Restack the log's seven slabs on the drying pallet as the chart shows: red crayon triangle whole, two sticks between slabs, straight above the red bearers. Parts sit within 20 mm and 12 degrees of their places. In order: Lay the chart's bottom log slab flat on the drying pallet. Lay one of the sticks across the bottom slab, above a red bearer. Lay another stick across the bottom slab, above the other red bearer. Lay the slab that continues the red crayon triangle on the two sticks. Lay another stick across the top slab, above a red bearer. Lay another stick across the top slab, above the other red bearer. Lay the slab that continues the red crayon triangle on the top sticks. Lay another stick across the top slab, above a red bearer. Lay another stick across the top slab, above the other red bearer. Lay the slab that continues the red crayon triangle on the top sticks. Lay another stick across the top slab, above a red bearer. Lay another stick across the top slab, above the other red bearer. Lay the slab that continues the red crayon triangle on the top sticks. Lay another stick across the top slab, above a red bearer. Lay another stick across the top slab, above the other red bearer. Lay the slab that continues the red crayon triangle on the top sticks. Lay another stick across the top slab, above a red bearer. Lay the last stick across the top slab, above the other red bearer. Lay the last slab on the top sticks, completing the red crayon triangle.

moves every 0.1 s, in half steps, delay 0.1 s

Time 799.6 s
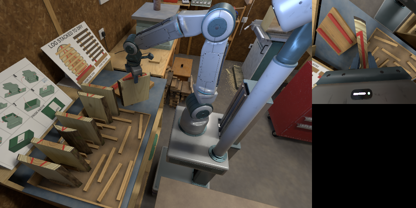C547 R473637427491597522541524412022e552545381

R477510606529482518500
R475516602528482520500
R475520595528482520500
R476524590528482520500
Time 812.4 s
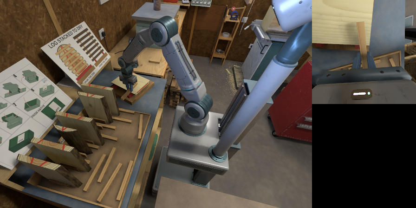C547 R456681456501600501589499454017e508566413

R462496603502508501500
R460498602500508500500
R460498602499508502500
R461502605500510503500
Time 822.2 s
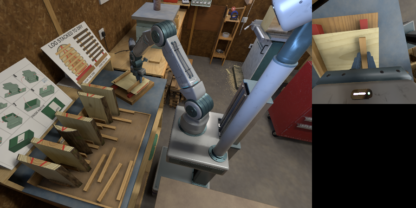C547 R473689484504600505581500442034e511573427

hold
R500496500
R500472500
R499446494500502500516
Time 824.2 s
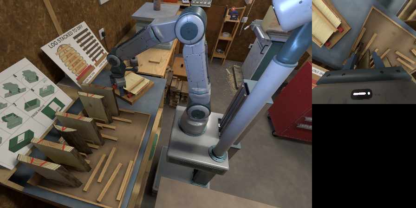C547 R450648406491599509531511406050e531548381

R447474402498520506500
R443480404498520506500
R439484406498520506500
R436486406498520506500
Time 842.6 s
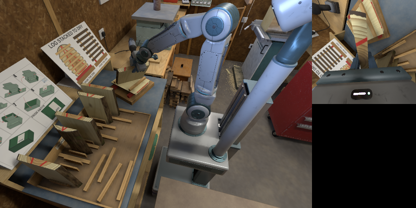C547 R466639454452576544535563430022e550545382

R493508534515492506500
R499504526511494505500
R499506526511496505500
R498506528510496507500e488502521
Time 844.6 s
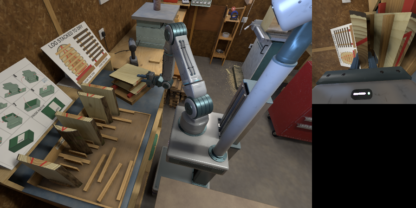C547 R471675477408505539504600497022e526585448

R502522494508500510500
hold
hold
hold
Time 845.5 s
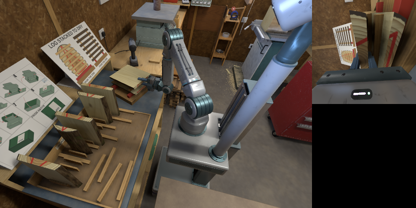C547 R472679476408501539501600500022e525591452

R502510494
R500508497
R497508500
R496508502
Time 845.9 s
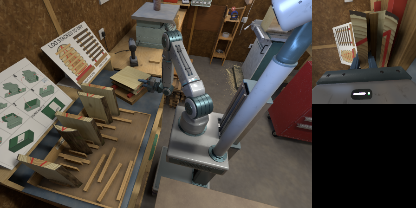C547 R472682475408501539500600500022e524594454

R496506502
R500506500500500500510
R501502498500500500506
hold
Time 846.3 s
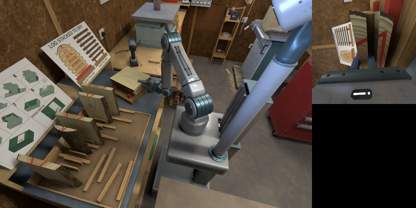C547 R471684476408501539501600500032e524595454

R500502500
hold
hold
hold
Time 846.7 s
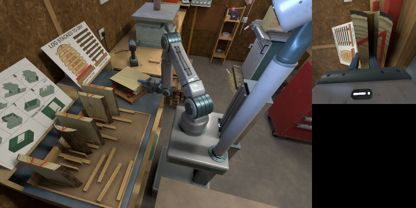C547 R471684475408500539500600500028e524596454

R524500487
R550500474
R563496466498500499500
R559492465498496496500
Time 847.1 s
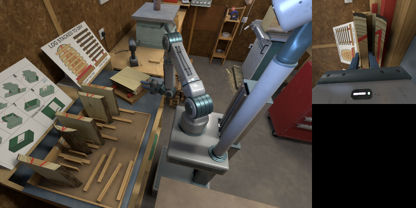C547 R480684471408501539501600500028e527596455

R541478470495486489500
R520462475491476481500
R493450475491472474500
R471446472492474473500
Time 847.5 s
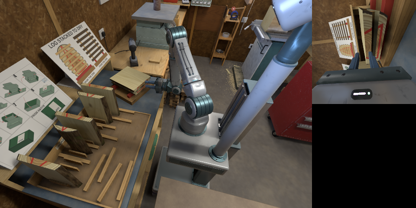C547 R485677465404514525513599496028e530581447

R447452468493478471500
R430460461496482468500
R418476450498486464500
R416494439499490463500
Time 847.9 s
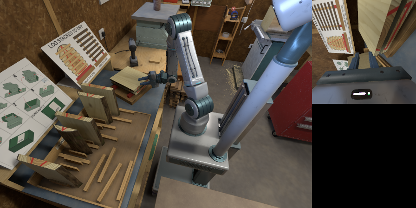C547 R471668457408537511536593495028e527563424

R423514432499496463500
R434528427500498461500
R452542422500500461500
R464552419499502460500
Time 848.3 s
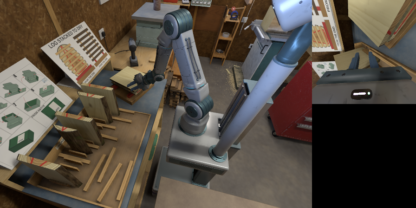C547 R456673441421561509560580496028e522557408

R478558413499504460500
R488554409498502462500
R496548402498502464500
R499542397499504467500
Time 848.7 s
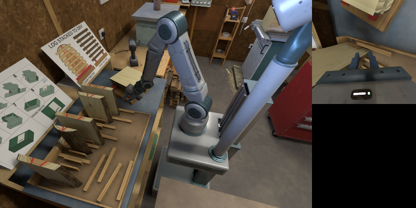C547 R452685422441580509580560493028e515557397

R500534392496504471500
R501526391494502474500
R501520391494502477500
R499518390496504478500
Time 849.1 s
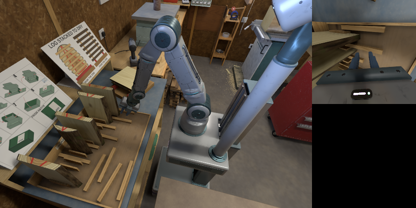C547 R452691399458590508590543489028e510557383

R498514388496504478500
R498510388495504479500
R495508392495504479500
R491508391497504481500
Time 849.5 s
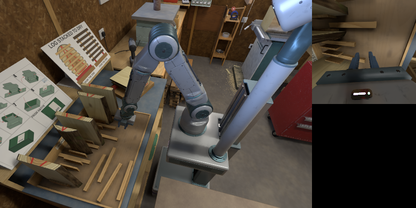C547 R452694375473596506595528485028e507559369

R485506389497506481500
R479506390494506481500
R475508392494506481500e471528458
R469508398495506482500
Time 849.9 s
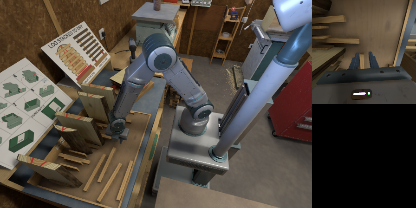C547 R447695351487599503597514480028e502563358

R463508406495504482500
R460508421494504484500
R467506443496504488500
R478504462497502493500
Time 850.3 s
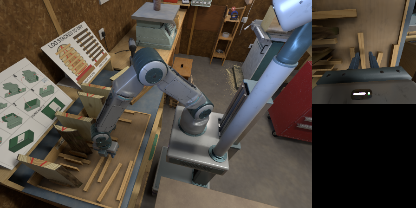C547 R440697334499600501597501477028e495571352

R491502479498502496500
hold
hold
R499500502
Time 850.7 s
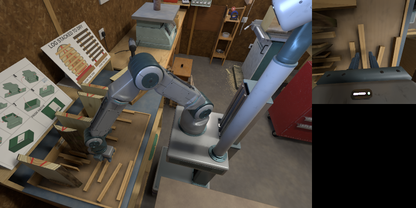C547 R438697331501600500597499476028e493573351

R499502502
R497510500
R498520499
R497526498
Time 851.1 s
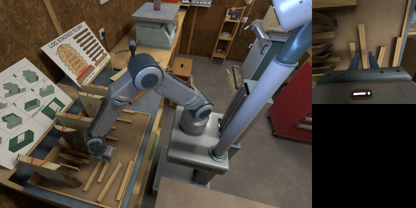C547 R438699331500600500597500476028e492574351

R497528500
R497526500
R500524500
R500520500
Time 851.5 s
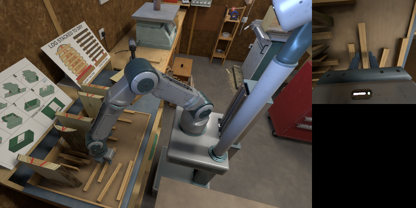C547 R438705331501600500597499476028e489578350

R500518500
R500512500
R500508500
hold
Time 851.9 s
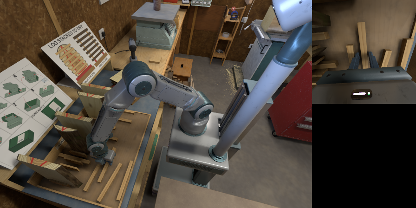C547 R437708331500600500597500476028e488579350

hold
R500498500499500502472
R500500500
hold
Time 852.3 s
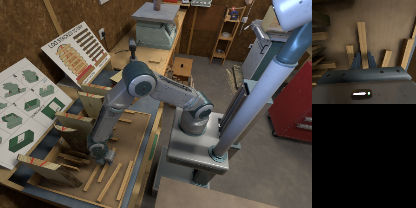C547 R438708331500600500597500476017e488579350

hold
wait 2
R503474502
R509448509
R527434531499502502500
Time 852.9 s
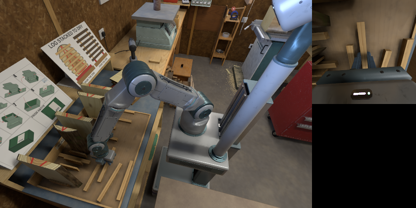C547 R438705331500600500597500476017e490576351

R545440558497502500500
R547448582496504499500
R543458596497506498500e543454557
R535466603500506497500
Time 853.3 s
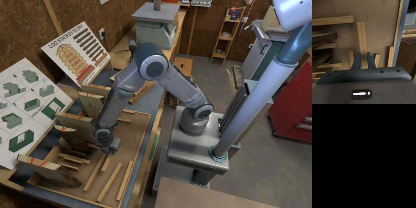C547 R446693345499600497596500474017e501564363

R531470605500506497500
R529474608500506497500
R531476609500508497500
R529476608501508498500
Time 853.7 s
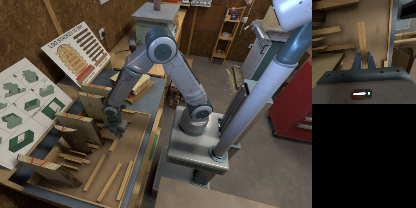C547 R453687368500600497595499469017e508558375

R529476608503506500500
R528476610503506500500
R525478610503508500500
R524478609503508500500
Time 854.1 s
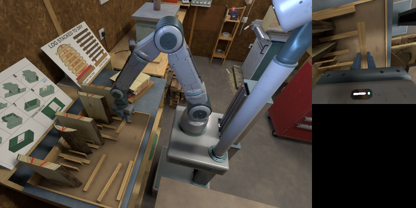C547 R459681391500600498593499464017e515554384

R524478609503508500500
R518478613503508500500
R513478614503506500500e505502528
R504480613503506500500
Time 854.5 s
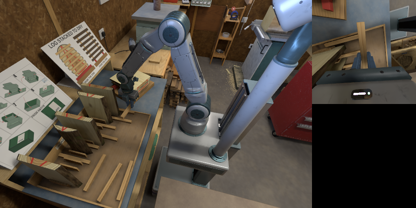C547 R464677415501600499591499459017e518554391

R494482610503508500500
R482484612503508500500
R474484614504508501500
R468486609504506501500
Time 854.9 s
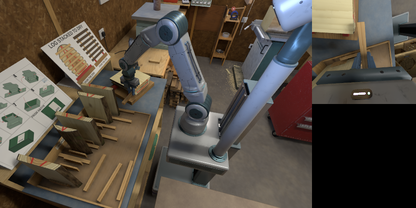C547 R462673439501600501589499454017e514557399

R463488608503506500500
R460492609502506501500
R459494608502506501500
R459496608502506501500
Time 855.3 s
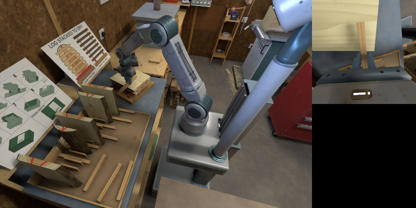C547 R455670463501600502587500450017e507566411

R457498607500506503500
R456502608500506503500
R457504607499508502500
R458512598498508503500
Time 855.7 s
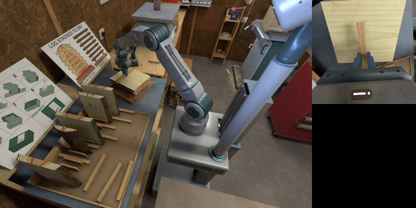C547 R446670486501600502584500446017e499582425

R462520586498506503500
R474524562499504502500
R484526537
R491516516500502500500
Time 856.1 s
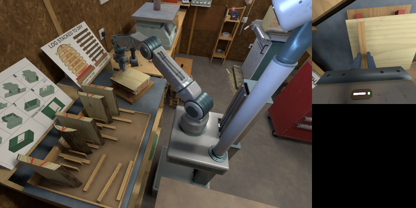C547 R439675502500600500582500443017e495599436

hold
hold
hold
R497510498
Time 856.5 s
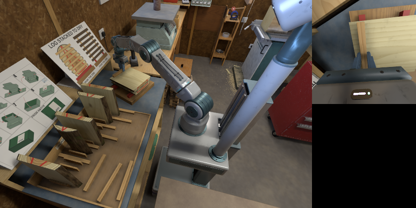C547 R439676503500600500582500442017e495600437

R495522497
R497522498
R498512499499500502517
R501504498
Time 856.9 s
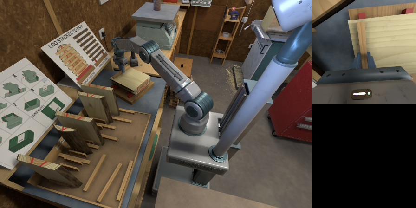C547 R438680502500600500582500442017e494602437

hold
hold
R500496500
R500472500
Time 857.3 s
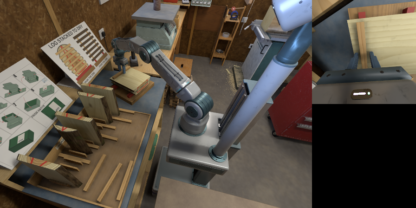C547 R438680502500600500582500442034e494602437

R501448496502498501506
R509436467
R515438433503496502500e519400438
R521452407502496504500e525392422
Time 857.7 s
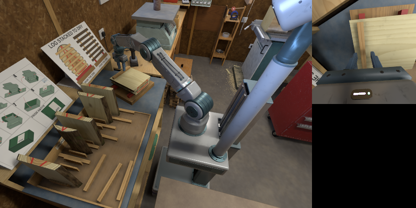C547 R439670498499600500582501443040e497589431

R525468395502496504500
R527484395500494503500
R526490394499494502500
R527494392499496502500
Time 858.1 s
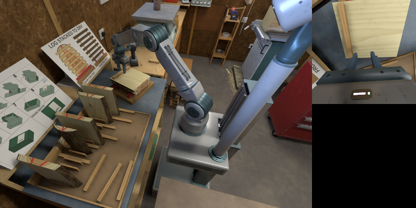C547 R444663476495600502584505447040e504570415

R525494391499496502500
R525496391499496502500
R524498392499496502500
R524502392499496502500
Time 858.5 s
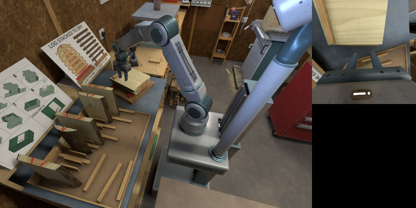C547 R449663453494600502586506449040e513559402

R524502392497496500500
R521504390498496499500
R518506391500496500500
R515508391499496502500
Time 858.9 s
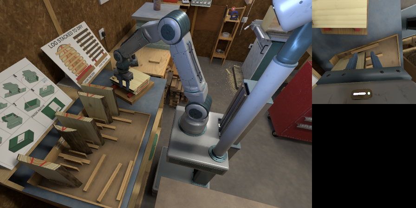C547 R454663430493600501587507451040e521553392

R514510393497496500500
R510516392498496499500
R505520391498496499500
R500524392497496498500
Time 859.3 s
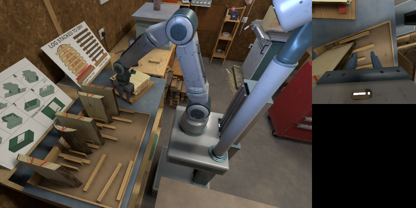C547 R456666406492600500588507454040e524550384

R496528394498496496500
R493532395
R491532394500498497500
R490532395498498496500e464514460
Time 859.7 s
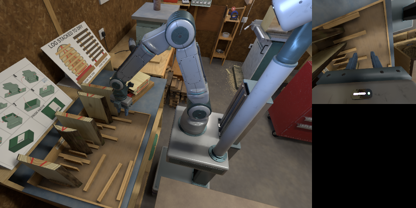C547 R455673383494600499589505456040e520552378

R486534398498498496500
R485536396500498497500
R486536398500498497500
R489536397500498497500
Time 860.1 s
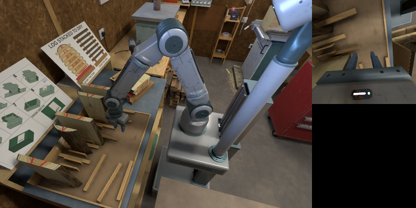C547 R452680361497600498590502457040e511556369

R489536397501498498500
R489536397501498498500
R489534397
R489534397501498498500
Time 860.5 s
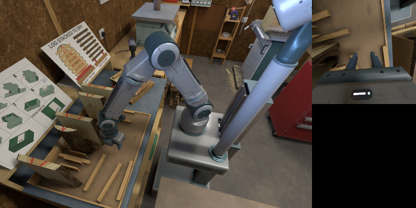C547 R449688339499600499591501458040e503563357

R491534398
R492534404
R493530417500500500500
R494522435
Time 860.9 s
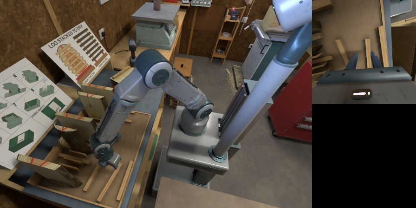C547 R447695317500600500591500459040e498571344

R497516456
R499508477
hold
hold
